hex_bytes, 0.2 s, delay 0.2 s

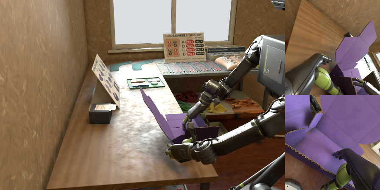R 265 659 1242, 18 98 3, -98 18 -9, 96, tips 18 -12 121, 21 104 125, 4 106 125, -13 107 122, -28 104 102. L 152 607 1026, 21 22 95, 90 -43 -10, 96, tips 15 13 123, 21 -103 125, 4 -106 125, -13 -107 122, -27 -101 104. Base. Camera 1447, -1 36 93, 100 2 0

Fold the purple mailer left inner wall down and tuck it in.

8008008008008008001837DB8077FD8008008008008008008008008008008008008158BE8D879A8187FD00080A7EF806800800800800800800800800800800800800800800800
